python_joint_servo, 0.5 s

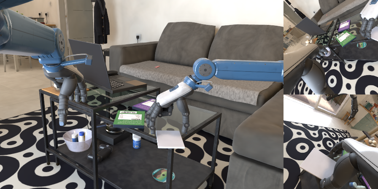R joints 5 39 -30 107 40 -53 -8, 593 -215 501, 0 0 -100, 77 64 0, 104, tips 21 3 177, 34 129 178, 9 128 177, -14 58 90, -31 57 81. L joints 60 37 -80 86 70 -42 -5, 780 99 613, 0 0 -100, -61 79 0, 136, tips 22 40 161, 30 -172 161, 6 -172 162, -18 -173 156, -40 -168 130. Torso joints 247. Camera 85 573 934, 61 -74 -30, -77 -64 2
right.servo_j([0.095, 0.676, -0.529, 1.859, 0.699, -0.923, -0.134])
right.gripper.move(0.104)
right.move_thumb(0.021, 0.003, 0.177)
right.move_index(0.034, 0.129, 0.178)
right.move_middle(0.009, 0.128, 0.177)
right.move_ring(-0.014, 0.058, 0.090)
right.move_little(-0.031, 0.057, 0.081)
left.servo_j([1.042, 0.646, -1.404, 1.495, 1.214, -0.731, -0.090])
left.gripper.move(0.136)
left.move_thumb(0.022, 0.040, 0.161)
left.move_index(0.030, -0.172, 0.161)
left.move_middle(0.006, -0.172, 0.162)
left.move_ring(-0.018, -0.173, 0.156)
left.move_little(-0.040, -0.168, 0.130)
torso.move(0.247)

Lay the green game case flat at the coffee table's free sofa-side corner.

right.servo_j([0.104, 0.555, -0.442, 1.873, 0.441, -1.063, 0.176])
right.gripper.move(0.136)
right.move_thumb(0.021, -0.016, 0.175)
right.move_index(0.034, 0.144, 0.178)
right.move_middle(0.009, 0.149, 0.178)
right.move_ring(-0.014, 0.058, 0.093)
right.move_little(-0.030, 0.055, 0.084)
left.move_middle(0.006, -0.173, 0.162)
left.move_little(-0.040, -0.169, 0.129)
